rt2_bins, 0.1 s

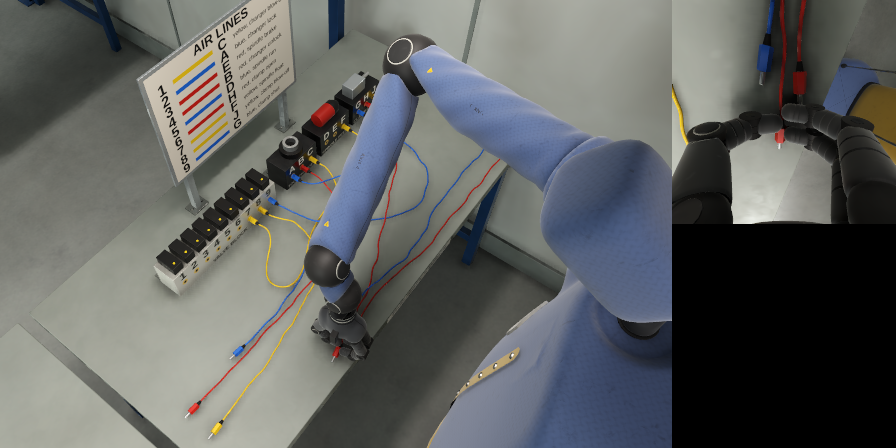R 481 -30 859, 0 1 -100, -97 -24 0, 0, tips 0 -13 158, 15 6 159, -15 11 160. Base. Camera 125 410 2230, 36 -42 -83, -76 -65 0

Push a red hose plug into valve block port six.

0 129 127 134 128 128 127 254 128 128 128 128 128 128 128 128 128 128 128 128
